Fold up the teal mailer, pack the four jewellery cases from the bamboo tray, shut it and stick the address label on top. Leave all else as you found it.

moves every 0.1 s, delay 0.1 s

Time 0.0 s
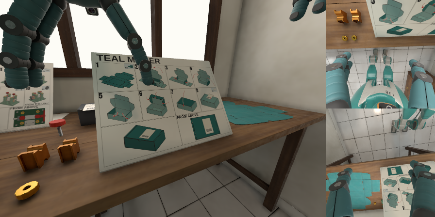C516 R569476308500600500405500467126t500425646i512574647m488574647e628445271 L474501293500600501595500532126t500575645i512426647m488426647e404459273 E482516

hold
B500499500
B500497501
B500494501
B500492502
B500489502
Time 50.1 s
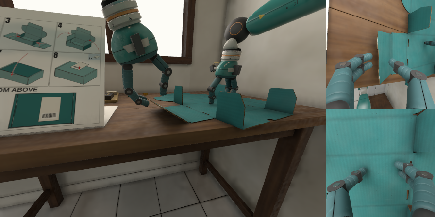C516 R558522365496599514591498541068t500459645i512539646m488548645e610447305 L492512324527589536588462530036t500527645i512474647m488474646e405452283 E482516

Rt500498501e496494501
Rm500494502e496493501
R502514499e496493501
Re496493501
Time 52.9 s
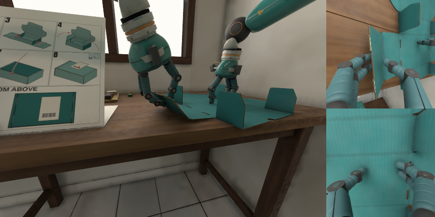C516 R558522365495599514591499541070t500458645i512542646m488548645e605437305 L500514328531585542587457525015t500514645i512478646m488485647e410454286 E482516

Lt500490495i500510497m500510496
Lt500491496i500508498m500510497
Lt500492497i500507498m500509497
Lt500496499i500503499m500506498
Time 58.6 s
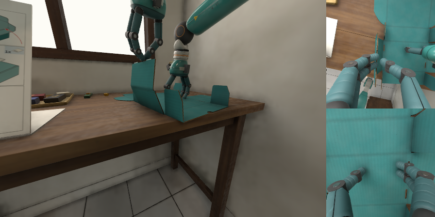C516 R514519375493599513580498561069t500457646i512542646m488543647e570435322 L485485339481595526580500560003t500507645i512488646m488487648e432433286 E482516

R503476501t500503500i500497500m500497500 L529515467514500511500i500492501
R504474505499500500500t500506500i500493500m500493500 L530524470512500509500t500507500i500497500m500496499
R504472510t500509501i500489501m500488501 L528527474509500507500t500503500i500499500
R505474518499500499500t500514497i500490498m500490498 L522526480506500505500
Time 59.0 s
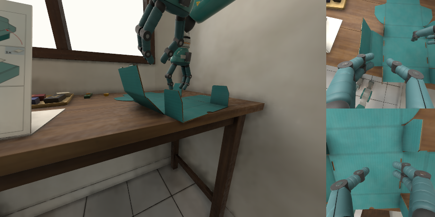C516 R515508376492599512580499561053t500465645i512534646m488535646e572432320 L496490326468584544580499560028t500523646i512478647m488477647e443429285 E482516

R504477524499500499500t500502500i500498500m500498500 L516523486504500503500
R503484530498500499500t500501500i500499500m500499500 L508514493
R502490533t500512497i500490498m500490498
R501497532499500499500t500502500i500498500m500497500 L500501500500500500500
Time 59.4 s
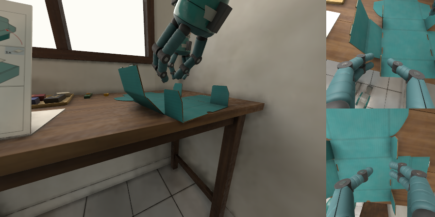C516 R517498386493599510580499561037t500473645i512527646m488527646e567433322 L503499320463579549580500560030t500524645i512477647m488477646e453432285 E482516

R501501528499500499500t500506499i500495499m500495499 L500500500
R501505522t500495502i500502501m500502501
R501507516500500500500i500501501m500501501
R501506508
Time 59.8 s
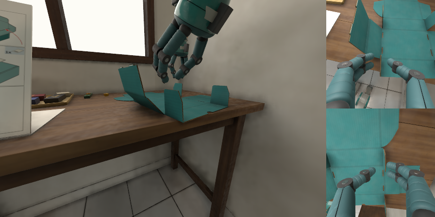C516 R518498397494599508579500561025t500480644i512521645m488522645e555440326 L503499320463579550580500560030t500524645i512477647m488477646e454432285 E482516

R500502503
hold
R500500500
hold
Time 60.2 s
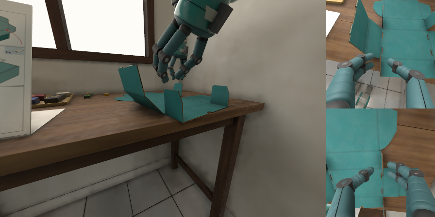C516 R518499400494599508579500561030t500476645i512523646m488523646e552443327 L503499320463579549580500560030t500524645i512477647m488477646e454432285 E482516

hold
L500500499
hold
L500500499
hold
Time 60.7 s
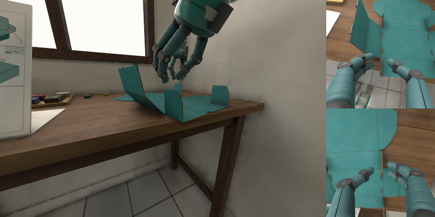C516 R518499400494599508580500561030t500476645i512523646m488523646e553443327 L503499319463579549580500560030t500524645i512477647m488477646e454432285 E482516

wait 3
R499500500e504508502
Re506512503
R500500501e504513503
Re503514503
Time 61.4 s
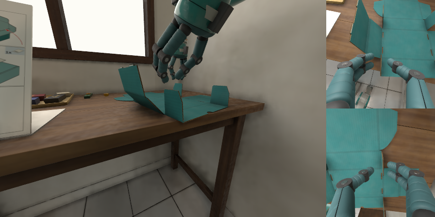C516 R518499400494599508580500561030t500476645i512523646m488523646e554445328 L503499319463579549580500560030t500524645i512477647m488477646e454432285 E482516

Re503513502
Re504512503
Re502512502
R499498500e502516503
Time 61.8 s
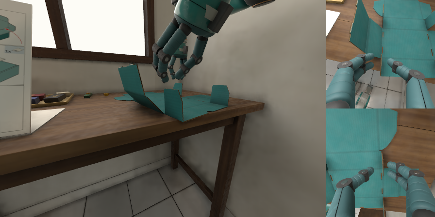C516 R518499400494600508580500560030t500476645i512523646m488523646e555450329 L503499319463579549580500560030t500524645i512477647m488477646e453432285 E482516

R500500501501500501500e501515503 Le499499500
Re501512502
Re497513501
Re495513502 Le500500500
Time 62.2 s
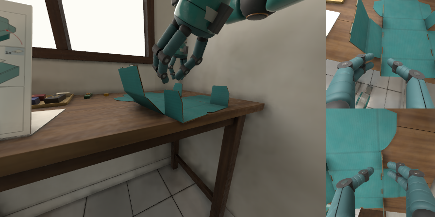C516 R518499400493599508580500560030t500476645i512523646m488523646e556456330 L503499319463579549580500560030t500524645i512477647m488477646e454432285 E482516

R499499500e494515502
Re492523503
R501502501e492519502
R501500501e493514500
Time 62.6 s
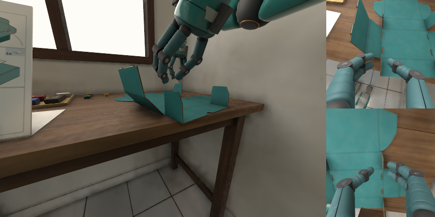C516 R518499400493599508580500561030t500476645i512523646m488523646e554462331 L503499319463579550580500560030t500524645i512477647m488477646e454432285 E482516

Re493509500
R500500500e493510499
Re492509499
R500500501e491509499
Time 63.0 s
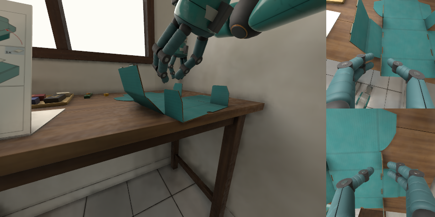C516 R518499400493599508580500561030t500476645i512523646m488523646e551466331 L503499319463579549580500560030t500524645i512477647m488477646e454432285 E482516

Re491508499
R500499500501500500500e491509500
Re492507500
hold
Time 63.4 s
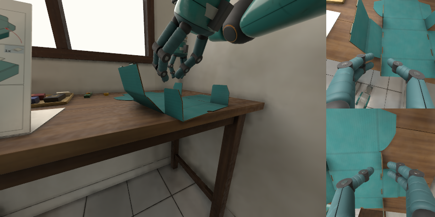C516 R518499400493599508579500561030t500476645i512523646m488523646e547470331 L503498319463579549580500560030t500524645i512477647m488477646e453431285 E482516

hold
hold
hold
R504502501500501500500t500502500i500499500m500499500 L502509500t500498500i500502500m500501500
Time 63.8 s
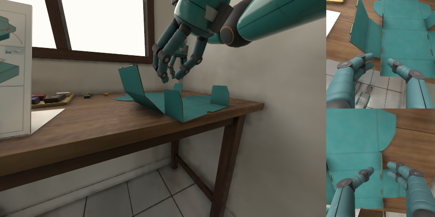C516 R518499400494599508579500561030t500476645i512523646m488523646e546471331 L503499319463579549580500560030t500524645i512477647m488477646e454432285 E482516

R508506501500502500500t500506498i500495499m500495499 L503518501500501500500t500493498i500506499m500505499
R505513500t500504500i500496500m500495500 L504522501t500499500i500501500m500501500
R500517499t500504499i500497499m500496499e510510500 L503521501500501500500t500493498i500505498m500505499
R499517499t500500501i500499501m500498501e510507501 L502518501t500499501i500503500m500502501
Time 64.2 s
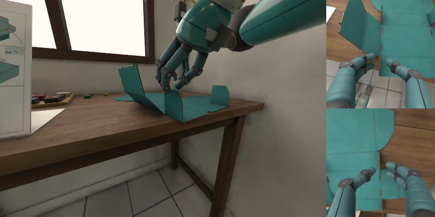C516 R520503400494599508580500559022t500481645i512519646m488519646e548474331 L505506319463579550580500559023t500520645i512480646m488479646e455435287 E482516

R501513500t500503501i500496501m500496501 L501515500t500497501i500504501m500504501
R500507500 L501508500m500504501
Rt500504499i500497499m500496499 L500502500t500495499i500503499m500504499
R500500500t500512495i500490496m500490496 Lt500487495i500510496m500510496
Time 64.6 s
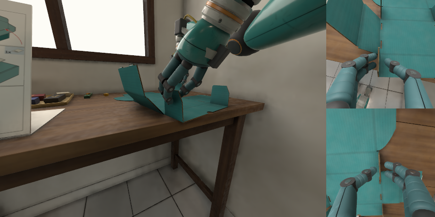C516 R520508400494599508581500559016t500483646i512516647m488516647e551476331 L505511320464579550581500559016t500517645i512484647m488483647e457439288 E482516

Rt500504500i500495500m500495500 Lt500496500i500505500m500505500
Lt500498501
Rt500500503i500499502m500499502 Lt500501503i500496502m500501502
Rt500503501i500496500m500496500 Lt500498501m500504500
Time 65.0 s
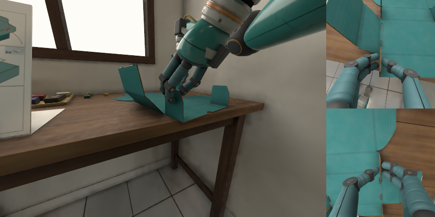C516 R520508400494599508581500559006t500488645i512511646m488510647e551476331 L505511320464579550581500559005t500511645i512489646m488489646e457439288 E482516

Rt500504500i500495500m500495500 Lt500496500m500505500
Rt500505500i500495500m500495500 Lt500495500m500505500
Rt500504498i500498499m500497499 Lt500497499i500504499m500503499
Rt500511494i500493496m500492495 Lt500490494i500510496m500509495
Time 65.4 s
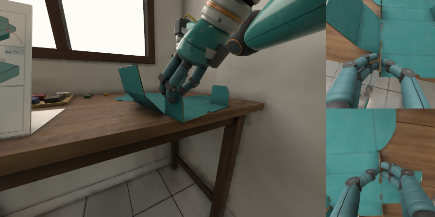C516 R520507400494599509581500559000t500491646i512508647m488508648e551476331 L505511320464579550581500559002t500508646i512486647m488491648e457439288 E482516

Rt500519489i500487493m500486492 Lt500483490i500515494m500515492
Rt500520488i500485492m500484491 Lt500482489i500514493m500517491
Rt500519489m500484492 Li500513494m500516492
R500500500t500519490
Li500513495
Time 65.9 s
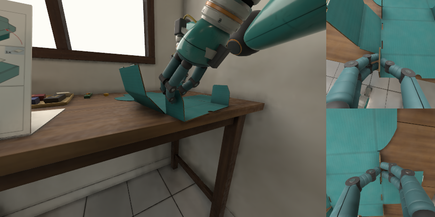C516 R520508400494599509581500559000t500493645i512507646m488507646e551476331 L505511320464579550581500559000t500506644i512491645m488492646e457439288 E482516

Lt500483491
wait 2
R500501499 L501502500
R499502498e506501499 L501504501499500500500
R500503498503500503500e517509498 L500503501495500497500
R502504498507500506500 L499503502491500493500
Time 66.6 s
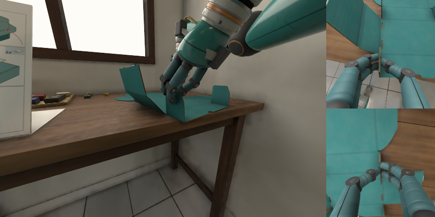C516 R520508400493599510581500559000t500493645i512507646m488507646e552477331 L505512320464579549581500559000t500506644i512491645m488492646e457439288 E482516

R503503495509500508500 L498503504489500492500
R505503493510500508500 L497503505490500493500
R507503492510500509500 L495503507490500493500
R507504491510500509500 L494504509489500492500
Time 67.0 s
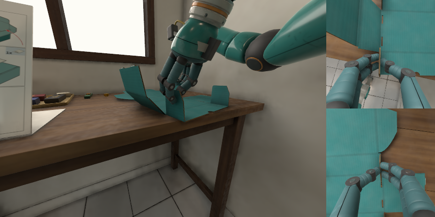C516 R521507398483595525580499560000t500492645i512507646m488507645e564486329 L505512321473589537581500559000t500506644i512491645m488492646e450441290 E482516

R508505490511501509500 L492504511487500491500
R509507489511501510500 L491505512485500490500
R510508488512500510500 L491505512484500489500i500512495m500518491
R511508487512499510500m500486494 L492505513485500489500
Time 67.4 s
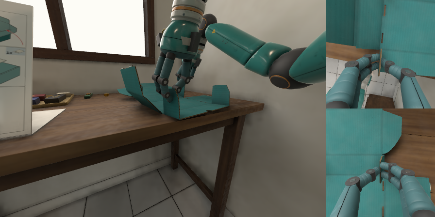C516 R523507394470586541581500559000t500492645i512507646m488506645e578497323 L503511324486597519581500559000t500506644i512492645m488491647e441445291 E482516

R512509486511497509500 L491505513486500490500
R512510486510496508500m500488495 L490506514488499491500i500510496m500520490
R512512487508495505500e521523475 L490509515493499495500
R512514487504495502500 L489511516t500483490i500511495m500517492
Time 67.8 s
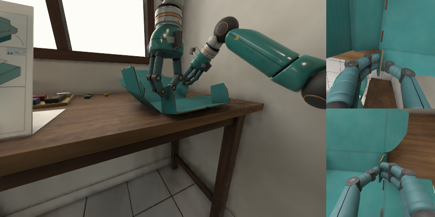C516 R527507389458573555578498562000t500491645i512507645m488506645e591507313 L500511328500600501581499559000t500506644i512492644m488490646e435451292 E482516

R511517487501497501500 L488515516502500502500
R511519488 L487519517505499504500
R510521489497501498500 L489521515506499505500
R508522490495501498500 L491523513507499506500
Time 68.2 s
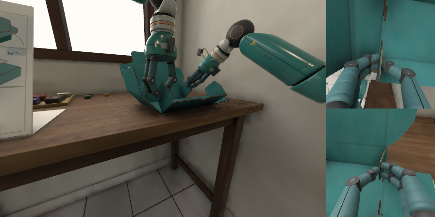C516 R532510383455569557576497565000t500491645i512508645m488505645e598513305 L496513333497600505581499559000t500505643i512492644m488490646e434452293 E482516

R507523492 L493524510507500506500e502501500
R506524494 L495525507506500505500
R504524496499499499500t500521488i500485495m500490496 L497523505502500502500
R502521498500498499500 L498521503499500499500
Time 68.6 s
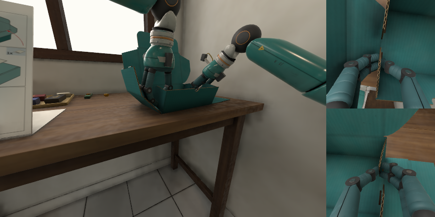C516 R535516379456571555577498564000t500492645i512508644m488505645e601515300 L493519337489598515581500559000t500505643i512491645m488490646e434452293 E482516

R501513500 Lt500484492i500514494
hold
Ri500484494m500487494 L501509499499500500500
hold
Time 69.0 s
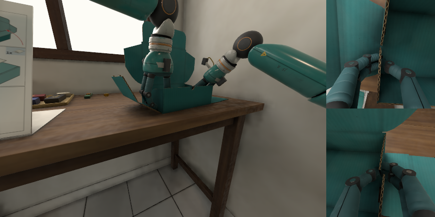C516 R535519378455570555576497565000t500492645i512508645m488506646e603517297 L492521338491599514581499559000t500505643i512491645m488491645e434454293 E482516

hold
R499508501 L501511499
R499510501 L501513499m500516494
hold
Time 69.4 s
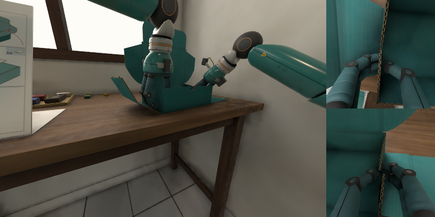C516 R535519379455570556576497565000t500492645i512508645m488506646e603518297 L492522338491599513580500559000t500505643i512491645m488491645e434454293 E482516

hold
R500500501501499501500e498505497 L501506499
R500492502505499504500 L500501499500500500500
R499492501508498506500 L500501499
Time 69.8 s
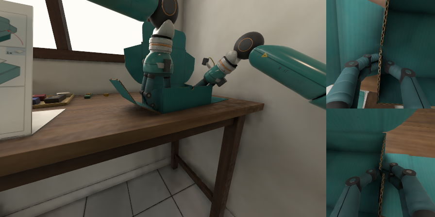C516 R535518378453568557576497565000t500492645i512509646m488506646e602519296 L493521338491599513581500559000t500505643i512491645m488491646e434454293 E482516

R500496499510498507500
R501499500507499505500i500482492m500488495 L500503500m500517493
hold
L500503500
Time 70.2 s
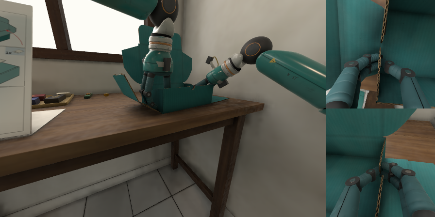C516 R535517379448558563575496566000t500492645i512509647m488505645e603523291 L493521338491599513581499559000t500505643i512491645m488491646e434454292 E482516

hold
R500502499
R500508499
R500515499i500482491m500489496
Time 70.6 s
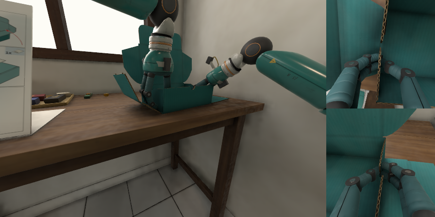C516 R535517379448558563575496566000t500492645i512509647m488505645e603523291 L493521338491599513581499559000t500505643i512491645m488491646e434454292 E482516

R500518500
R500518500
R499518500500499500500t500520489i500484492m500486493
R499516501
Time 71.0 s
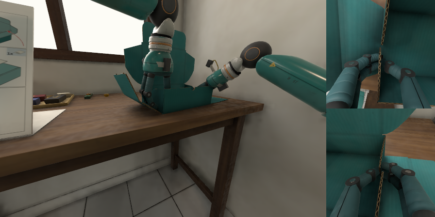C516 R536520379448558562575496566000t500492645i512508646m488505646e603524290 L492521338491599514580499559000t500505644i512491645m488491646e434454293 E482516

R499514501
hold
hold
R499504502503500502500
R499495502505499502500
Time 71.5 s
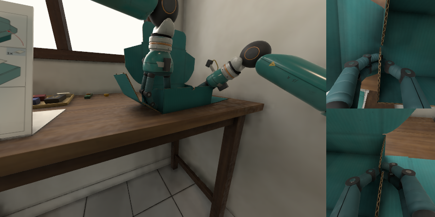C516 R536519379448559561575497567000t500492645i512508646m488505646e604523290 L493521338491599513580499559000t500505644i512491645m488491646e434454293 E482516

R499494502507499503500
R500497501506500504500 Li500513495m500518492
R500499500504500503500
hold
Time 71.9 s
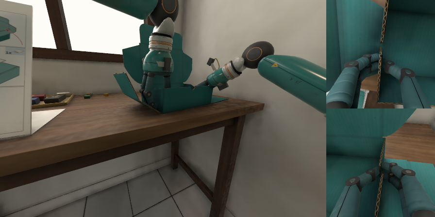C516 R535518379446554565574495567000t500492645i512508646m488505645e604525288 L493521338491599513581499559000t500505644i512491646m488491646e434454293 E482516

hold
R500502500
R500508500
R500515500m500488495
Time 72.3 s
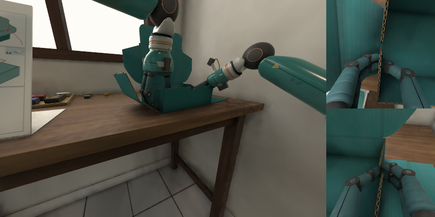C516 R535518379445553565574495567000t500492645i512508646m488505645e604525288 L493521338491599513581499559000t500505644i512491646m488491646e434454292 E482516

R500519500
R500519501m500487494
R500517501
R499515501
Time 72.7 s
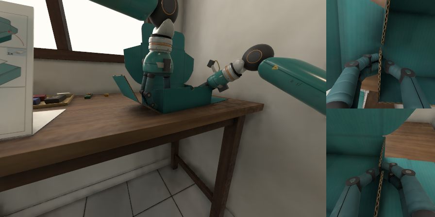C516 R536519379446555564574496567000t500492645i512508646m488505645e604525288 L492521338491599513580499559000t500505644i512491646m488491646e434454293 E482516

R499513502
hold
hold
R498504501505499502500
R498496501
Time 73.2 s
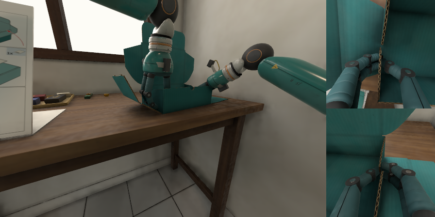C516 R536519379446555564575496566000t500492645i512508646m488505645e604525288 L492521338491599513580499559000t500505644i512491646m488491646e434454293 E482516

R498495500506499503500
R499497500507500504500
hold
hold
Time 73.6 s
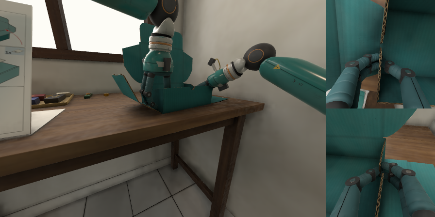C516 R535517379444550566574495567000t500492645i512508646m488505645e604526286 L493521338491599513581500559000t500505644i512491646m488491646e434454292 E482516

hold
R499502500
R499509500
R500515500
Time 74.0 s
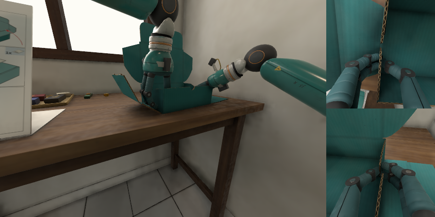C516 R535517379444549567574494567000t500492645i512508646m488505645e604526286 L493521338491599513581500559000t500505644i512491646m488491646e434454292 E482516

R500519500
R500520501
R499517501
R499515501
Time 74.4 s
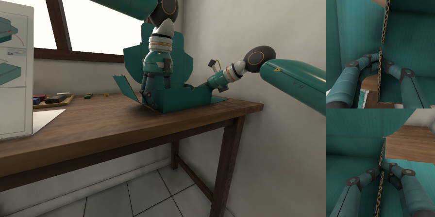C516 R535518379444551566574495567000t500492645i512508646m488505645e604526286 L492521338491599514581499559000t500505644i512491646m488491646e434454293 E482516

R499513500
R499512500
hold
hold
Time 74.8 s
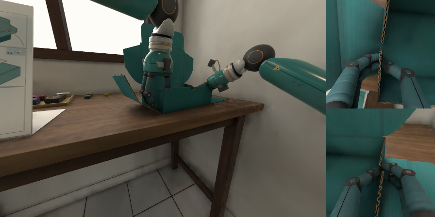C516 R535519379445552565575496567000t500492645i512508646m488505645e604525287 L492521338491599513581499559000t500505644i512491646m488491646e434454293 E482516

Lt500491496i500506497m500509496
L501502501t500499500i500501500m500501500
Lt500501500i500499500m500499500
L500501501t500503500i500497500m500498500
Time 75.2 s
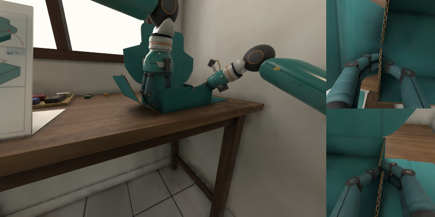C516 R535518379445552565575496567000t500492645i512508646m488505645e604525287 L493521338491599513581499559000t500506644i512490646m488490646e434454293 E482516

Lt500504500i500496500m500496500
L500499501t500499499i500500499m500501500
L501489503501500501500t500507500i500495500m500492500
L502476506502500503500t500506500i500497500m500493500
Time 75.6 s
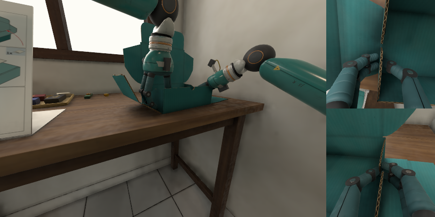C516 R535518379445552565575496567000t500492645i512508646m488505645e604525287 L493520338491599513580500559004t500509644i512488646m488489646e434454293 E482516

L504465509502500504500t500510501i500493501m500491500
L504459510502500505500t500506501i500496500m500496500
R499512501 L500455508504500504500t500507501i500494500m500495500
L494455504506500503500t500505500m500497500
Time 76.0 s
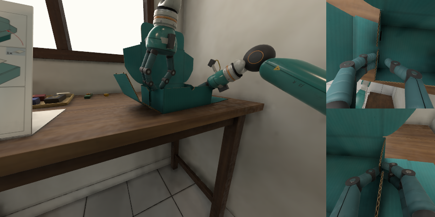C516 R535518379445552565574496567000t500492645i512508646m488505645e604525287 L494504341485597517580502559020t500519645i512482646m488481646e439446291 E482516

L484460498508501500500t500505500i500496500m500497500
L476468492510503497500t500505500i500496500m500496500
L467479485513504494500
L460490480514505491500i500497500
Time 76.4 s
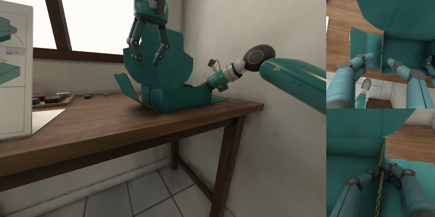C516 R535518379445552565575496567000t500492645i512508646m488505645e604525287 L486488339487594531582493557031t500525645i512477646m488477646e431436287 E482516

L457499477512506490500
L458507477510507490500
L460517480509506490500e437517463
L464527484507505490500e445523463
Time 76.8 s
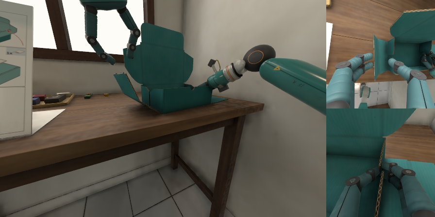C516 R535518379445552565574496567000t500492645i512508646m488505645e604525287 L468488329504587549584470546034t500526645i512475646m488475646e400436274 E482516

L473535491506505491500e460527471
L482540498506504493500e471527479
L490541503505504494500
L495537506504503495500
